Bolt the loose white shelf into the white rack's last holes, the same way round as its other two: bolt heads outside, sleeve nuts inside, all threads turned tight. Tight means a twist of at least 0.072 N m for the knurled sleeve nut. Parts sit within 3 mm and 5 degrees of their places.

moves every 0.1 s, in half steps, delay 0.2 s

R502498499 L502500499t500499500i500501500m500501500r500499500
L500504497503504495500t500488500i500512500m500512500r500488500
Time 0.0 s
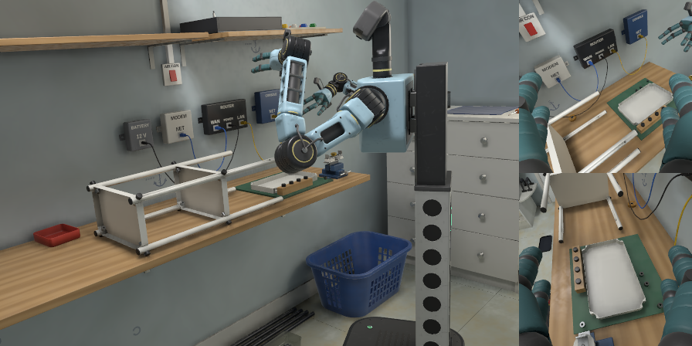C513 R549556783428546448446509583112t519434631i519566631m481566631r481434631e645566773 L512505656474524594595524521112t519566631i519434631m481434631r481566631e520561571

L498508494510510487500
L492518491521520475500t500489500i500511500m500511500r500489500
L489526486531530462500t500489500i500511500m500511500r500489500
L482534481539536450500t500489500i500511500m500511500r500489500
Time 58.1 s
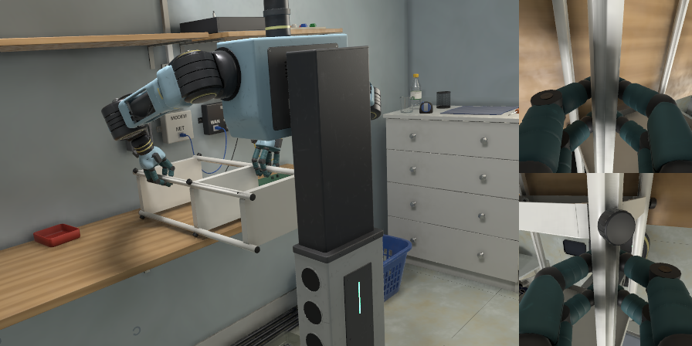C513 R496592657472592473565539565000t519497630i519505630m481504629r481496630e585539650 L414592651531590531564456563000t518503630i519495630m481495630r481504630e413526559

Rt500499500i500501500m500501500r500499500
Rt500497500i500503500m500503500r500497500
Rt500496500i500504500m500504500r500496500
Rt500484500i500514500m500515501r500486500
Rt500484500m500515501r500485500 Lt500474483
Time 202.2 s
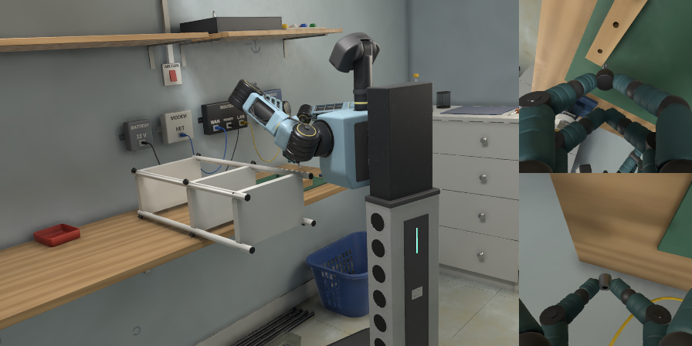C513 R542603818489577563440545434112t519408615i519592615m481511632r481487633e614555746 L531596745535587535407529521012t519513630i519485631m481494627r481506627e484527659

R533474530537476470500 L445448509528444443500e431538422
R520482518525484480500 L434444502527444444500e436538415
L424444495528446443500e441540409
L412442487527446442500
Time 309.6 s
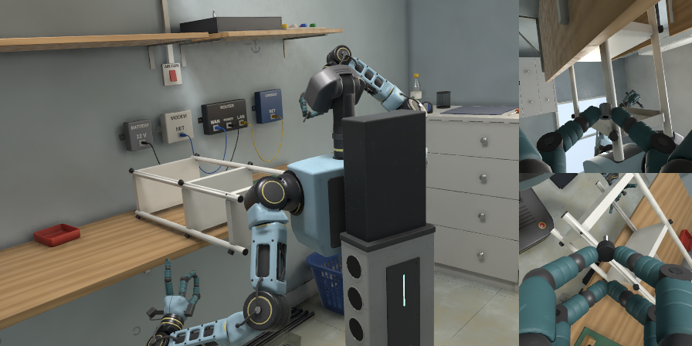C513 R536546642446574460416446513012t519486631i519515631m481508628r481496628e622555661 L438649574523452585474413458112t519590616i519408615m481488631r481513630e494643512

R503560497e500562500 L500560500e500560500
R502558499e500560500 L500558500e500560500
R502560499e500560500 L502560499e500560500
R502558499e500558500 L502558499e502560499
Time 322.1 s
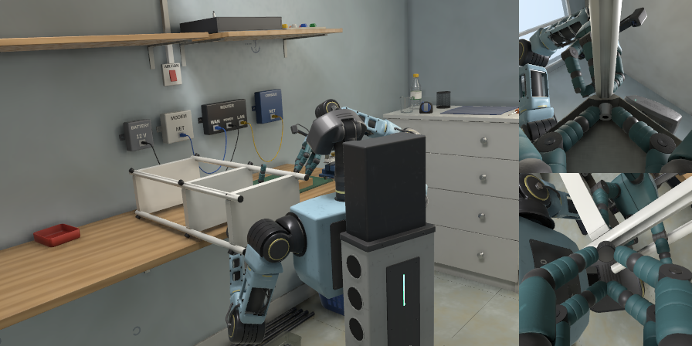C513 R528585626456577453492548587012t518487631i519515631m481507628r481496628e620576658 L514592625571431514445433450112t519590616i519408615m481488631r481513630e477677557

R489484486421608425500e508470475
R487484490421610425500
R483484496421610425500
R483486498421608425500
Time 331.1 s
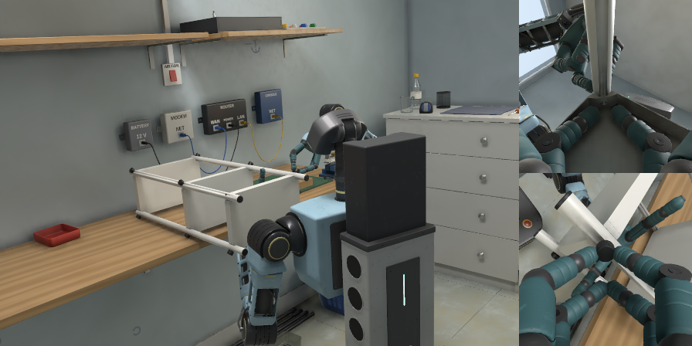C513 R524585631441572464420442516012t518487631i519514631m481507628r481496628e610597669 L514593624563423509439443444112t519590616i519408615m481488631r481513633e486679557

hold
Lm500499500r500500499
hold
hold
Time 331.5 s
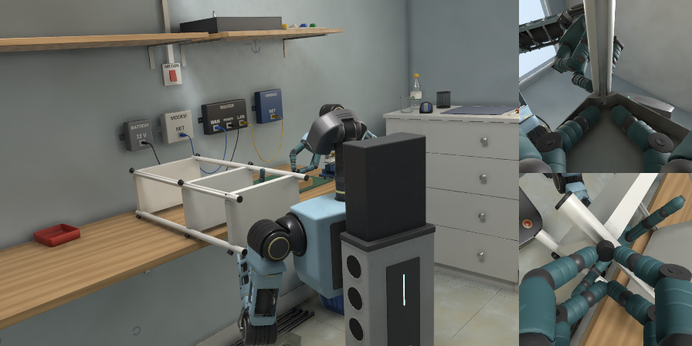C513 R524585631441572464420442516012t518487631i519514631m481507628r481496628e610597669 L514593624563423509439443444112t519590616i519408615m481486631r481513632e486679557

hold
hold
Ri499478489
hold
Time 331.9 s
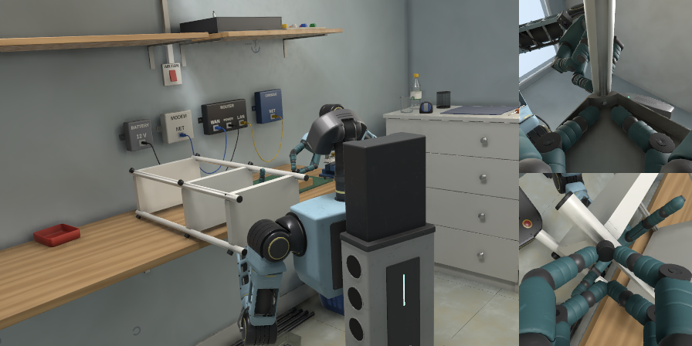C513 R524585631441572464420442516012t518487631i519514631m481507628r481496628e610597669 L514593624563423509439443444112t519590616i519408615m481486631r481513631e486679557

hold
hold
hold
hold
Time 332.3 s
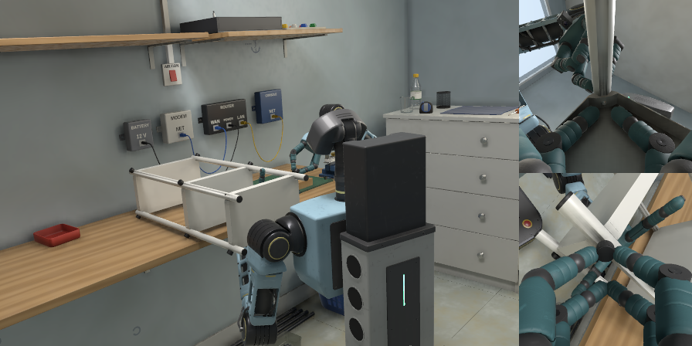C513 R524585631441572464420442516011t518486631i519514631m481507628r481496628e610597669 L514593624563423509439443444112t519590616i519408615m481486631r481513631e486679557

hold
R502500499502498499500
hold
hold
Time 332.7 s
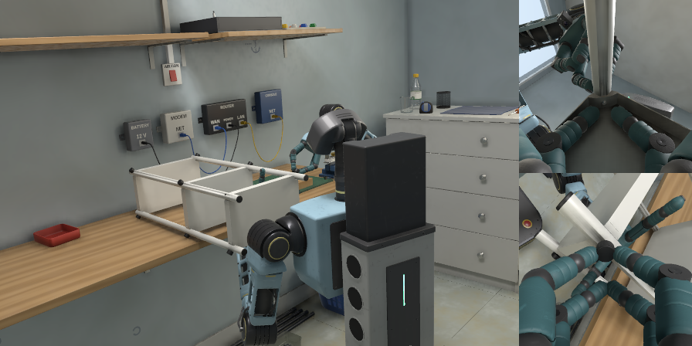C513 R524585631441572464420442516011t518487631i519514631m481507628r481496628e610597669 L514593624563423509439443444112t519590616i519408615m481486631r481513631e486679557

R500498497500500500500
hold
hold
hold
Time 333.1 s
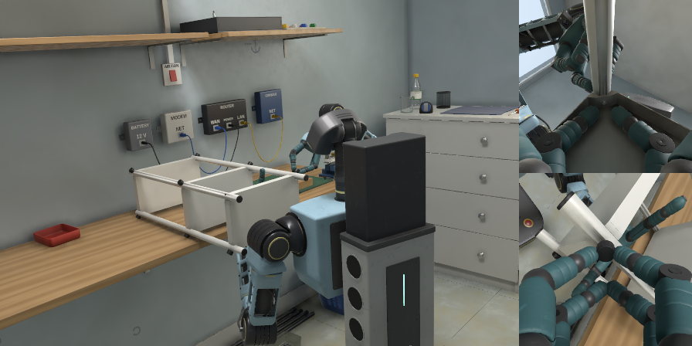C513 R524585631441572464420442515011t518486631i519514631m481507628r481496628e609597669 L514593624563423509439443444112t519590616i519408615m481486631r481513631e486679557

hold
R500500500
Rt500511496i499480490r500509495
Rt500505498i500491496m500496498r500504498 L497502497
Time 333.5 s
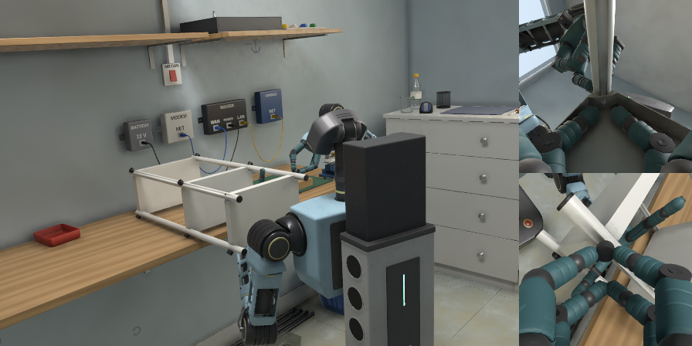C513 R524585631441572464420442515011t518486631i519514631m481507628r481496628e609597669 L514593624563423509439443444112t519590616i519408615m481486631r481513631e486679557

Rt500499500i500501500m500501500r500499500 L495504497
Rt500497500i500503500m500503500r500497500 L491508495497502505500
Rt500496500i500504500m500504500r500496500 L485512491490502510500
R502496499t500492500i500508500m500510502r500488502 L474514488493500504500
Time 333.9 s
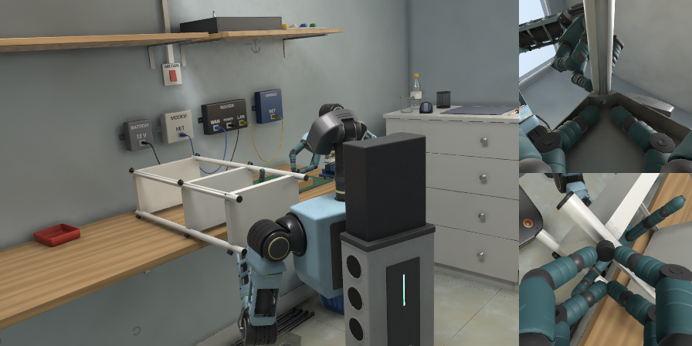C513 R524585631441572464420442515016t518485631i519516631m481509629r481494628e609597669 L513593624564423509439443445112t519590616i519408615m481486631r481513631e485679556

R506494501t500494500i500506500m500511502r500487502 L462512485499494486500
R509486505i500504500r500488502 L452510482508488462500
R516480510m500506501 L446510482515484446500
R521472516r500496501 L441522479508482447500
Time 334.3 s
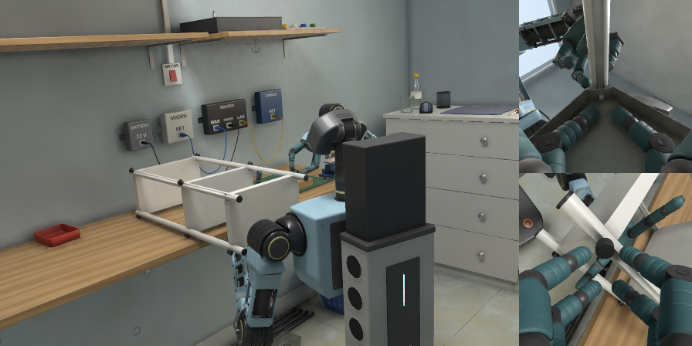C513 R524585631441572464420442515028t518478631i519522631m481517630r481484630e610597669 L509595622563423512439442446112t519590616i519408615m481486631r481513631e486679552

R526464522r500497501 L436540472496482457500
R532456526m500502501 L431564466478482474500
R534452529 L428582463466486487500e515484382
R533454527 L442598470463492496500
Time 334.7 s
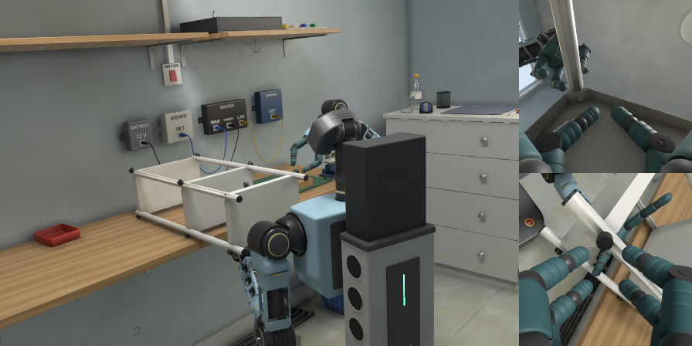C513 R528580635441572464420442515029t518477631i519523631m481522631r481478631e611595668 L498600619538409517432460438112t519590616i519408615m481486631r481513631e500680543

R526462522 L465608482466500499500
R518474516 L492618499476506499500
L513622513482512497500
L528626521489516496500
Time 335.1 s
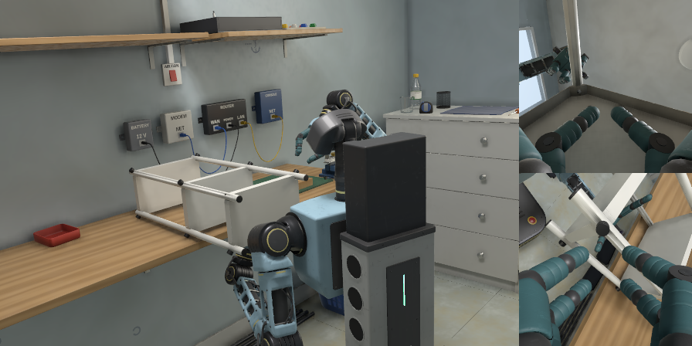C513 R532574639441572464420442515029t518477631i519523631m481523631r481478631e612593668 L491614616536413534433451444112t519590616i519408615m481486631r481513631e501677528

L534626526491518495500
L533620530486516496500
L526610535477512498500
L516588544460506502500
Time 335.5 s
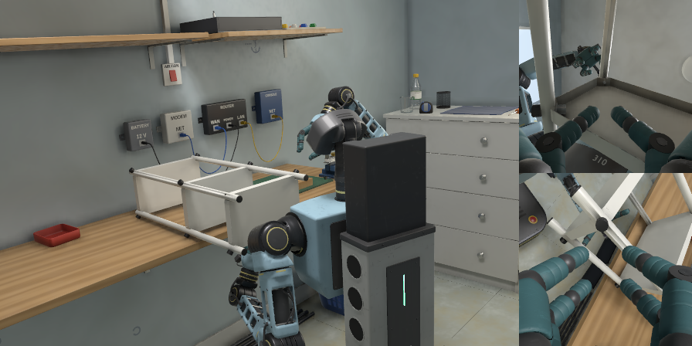C513 R533573640441572464420442515029t518477631i519523631m481523631r481478631e612593667 L495635620536414537427449454112t519590616i519408615m481486631r481513631e502677528

L502568553444498504500
L495546553438492507500
L490534547443490506500
L493520532457492504500
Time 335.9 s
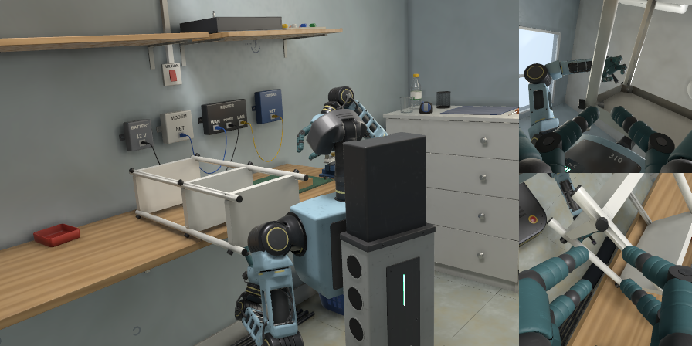C513 R533573639441572464420442515029t518477631i519523631m481523631r481478631e612593667 L497647627538423552427441466112t519590616i519408615m481486631r481513631e500677526

L494512518
hold
hold
hold
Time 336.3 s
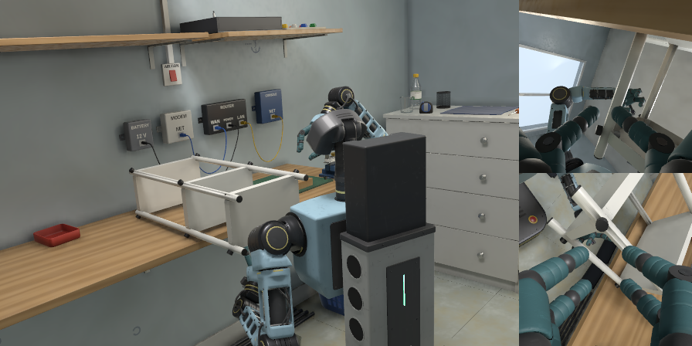C513 R533573639441572464420442515029t518477631i519523631m481523631r481478631e612593667 L496651632537438569429433477112t519590616i519408615m481486631r481513631e498675522

hold
Lt500498502m500495500r500505500
Lt500502499
Lm500496500
hold
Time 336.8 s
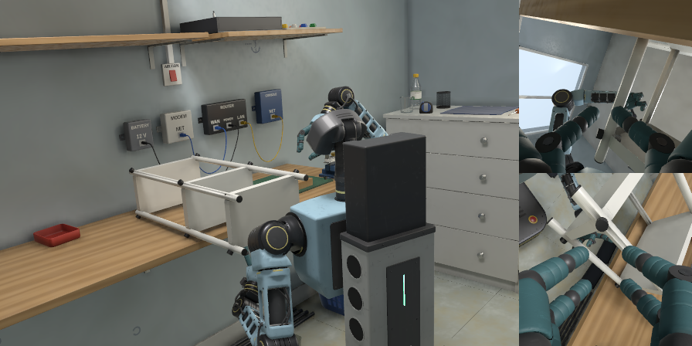C513 R533573639441572464420442515029t518477631i519523631m481523631r481478631e612593667 L495651633537439570430433478112t519590616i519408615m481484631r481515631e498675522

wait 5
B500499500
B500495501
B500490502
B501485503
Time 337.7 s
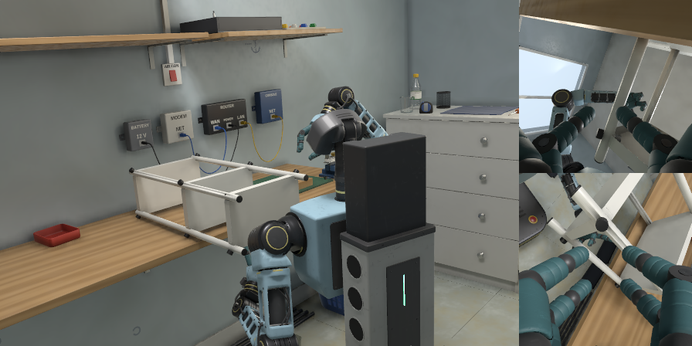C513 R533573640441572464420442515029t518477631i519523631m481523631r481478631e612593668 L496651633537438570430433478112t519592615i519408615m481482631r481518631e499675522

B501479504
B501474505
B501469507
B501464507
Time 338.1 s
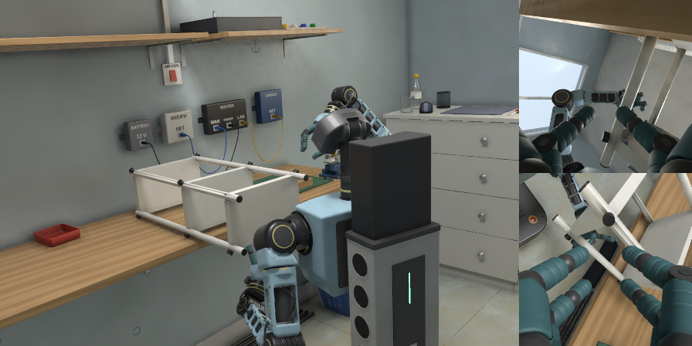C513 R539573643442572463420442514029t518477631i519523631m481523631r481478631e618593672 L502651636536438570430433477112t519592615i519408615m481482631r481518631e506675525

B501459508
B501455509
B502450510
B502446511
